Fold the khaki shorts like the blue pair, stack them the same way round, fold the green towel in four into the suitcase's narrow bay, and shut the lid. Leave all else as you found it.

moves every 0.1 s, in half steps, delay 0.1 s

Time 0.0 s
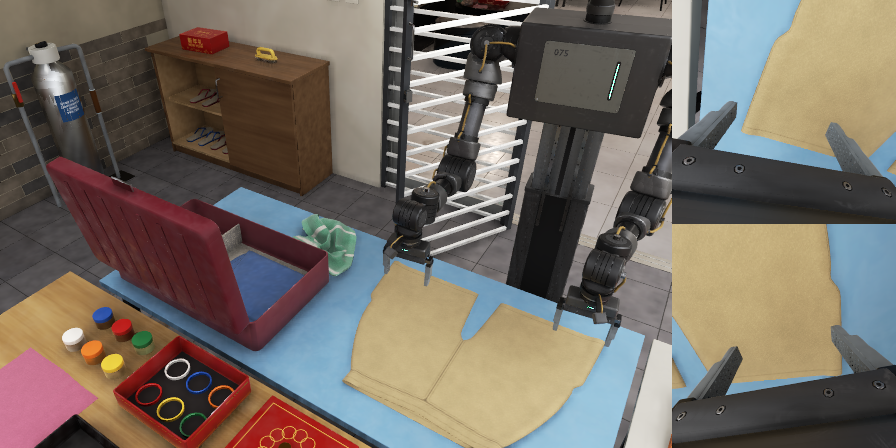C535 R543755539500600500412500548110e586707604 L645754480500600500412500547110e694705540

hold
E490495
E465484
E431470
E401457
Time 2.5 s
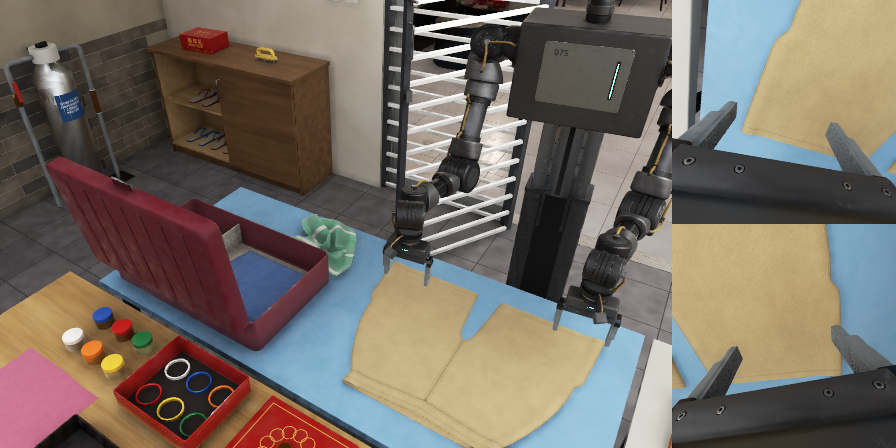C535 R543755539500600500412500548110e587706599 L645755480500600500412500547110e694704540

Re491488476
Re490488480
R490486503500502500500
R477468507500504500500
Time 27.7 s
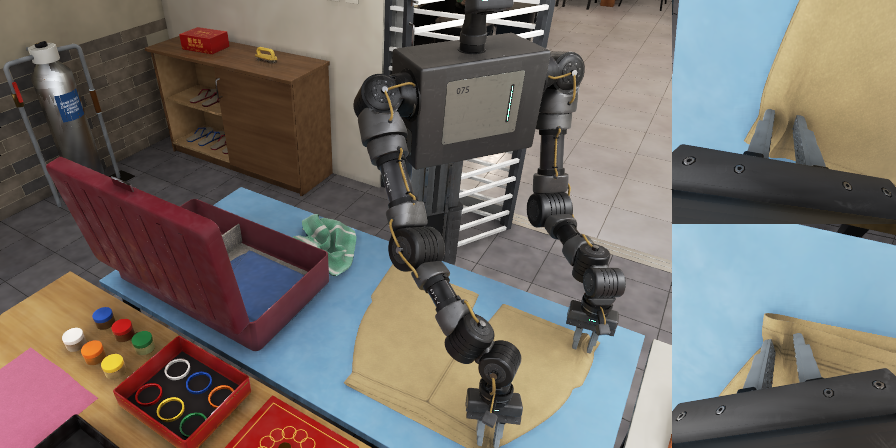C535 R575774421497598479402500518019e540692493 L652774487497600493410500543019e647719568

R490508500500500500494 L493508505502502500495
R488508502 L493508503502502500500
R490508502500502500496 L493506503502500500495
R490508500 L493508503
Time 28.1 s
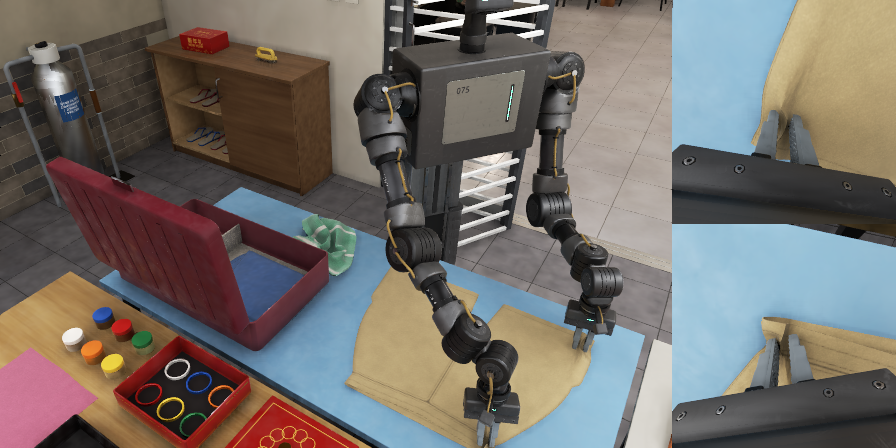C535 R574774422497598479402501518011e538693494 L651774488497600493410500543010e647719568

R490508500502500502496 L493508503500500500497
R488508500502500502500 L493506505
R490508502 L495508505
R488508502 L495508505
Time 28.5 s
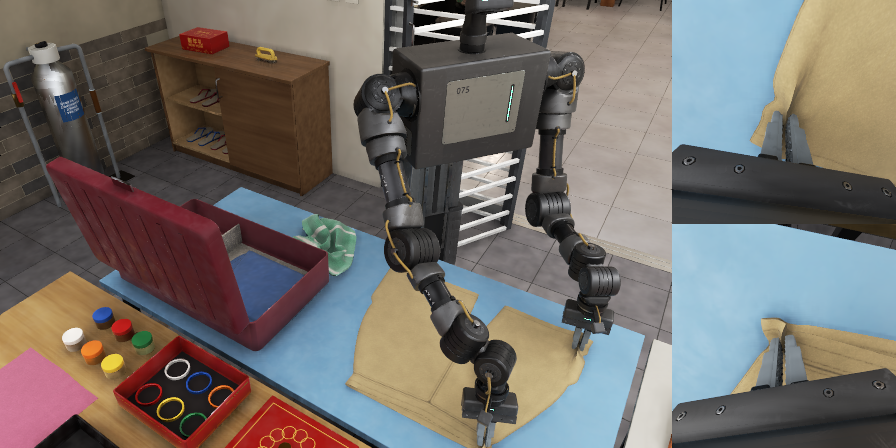C535 R573774422497598479402500518006e538694494 L650774488497600493410500543006e646719569

L495508505
R490508500
hold
hold
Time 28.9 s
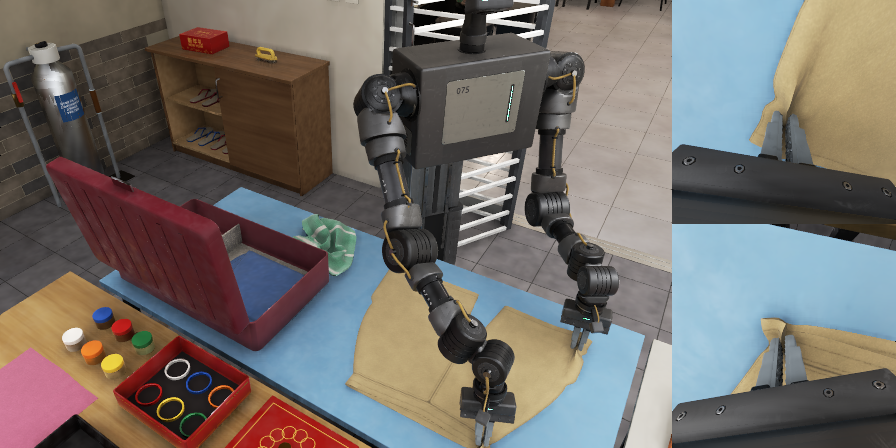C535 R572774422497598479402501518006e537694494 L649774488497600492410500543006e646719569

hold
hold
Re501508506
R496508499e507516519
R496508499500500500490e514522526
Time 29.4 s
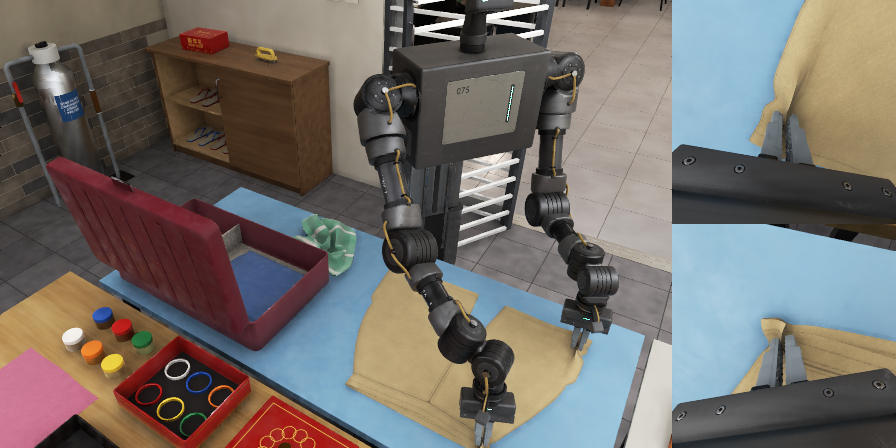C535 R572774422497598480402501518006e538696496 L649774488497600493410500543006e646720569

Re520522527
R496508499500500502500e522518526
R496508499e527514520
Re530508517
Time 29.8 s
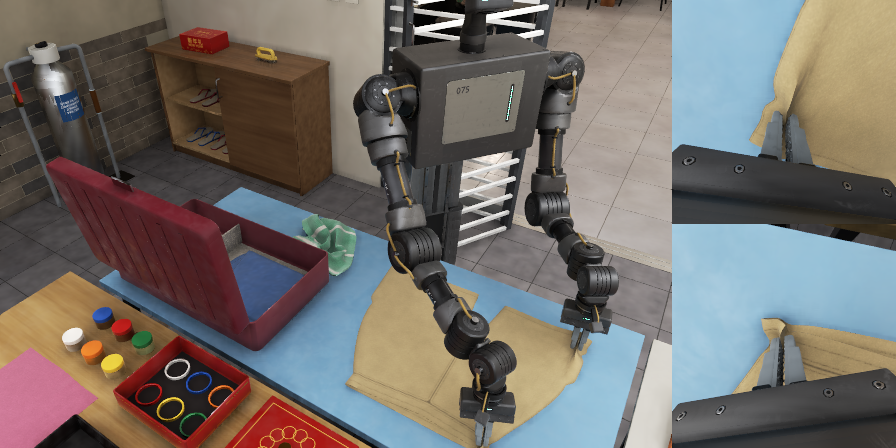C535 R572774422497598479402501518004e542699501 L649774488497600492410501543006e646719569

Re530502513
Re533496507
R494502501 L497500506498500498500
R489494504498500500500e503516521 L493488509491500495500
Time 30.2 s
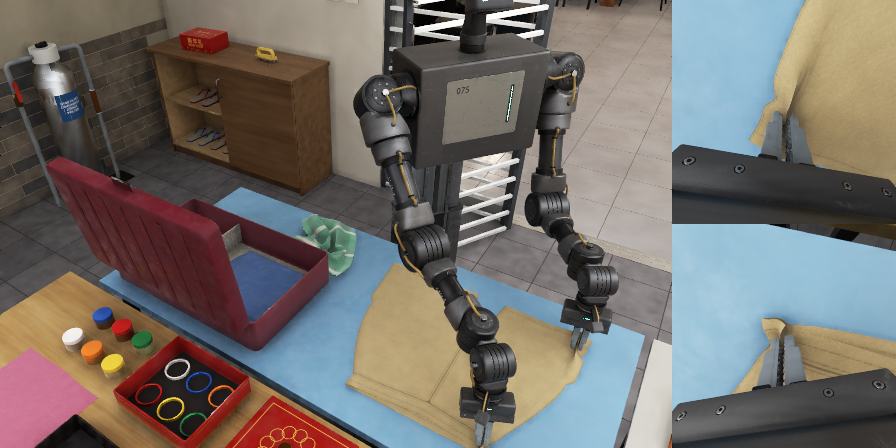C535 R572774422497598479402501518004e548699503 L649774488497600492410501543006e646720570

R483480507494500497500e487532534 L486472514481500491500
R480466511491500495500 L479456521474500488500
R477454515489500492500 L471448528470502487500
R475454516487498492500 L465446529467502489500
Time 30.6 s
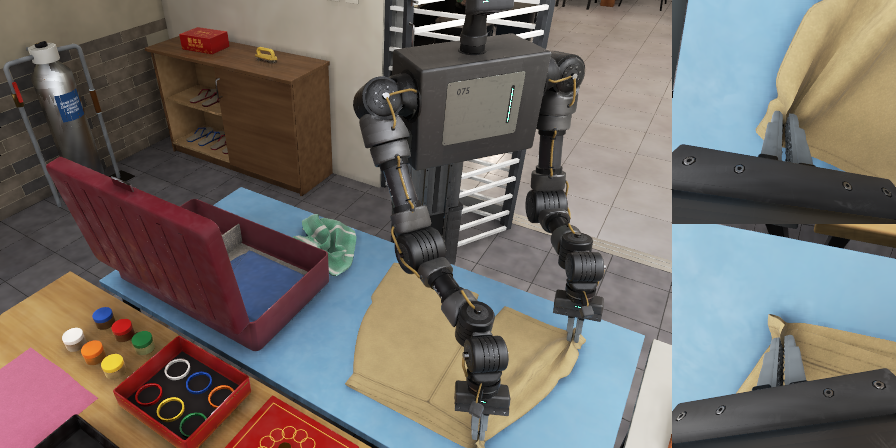C535 R569768424501597474402506518004e544707511 L645766492505597475410515542006e651723582

R473456518489498492500 L459446528469502491500
R471458518489500492500 L455448529471502491500
R469458517491500493500 L450450533475502494500
R466462521491498493500 L447454538476502496500
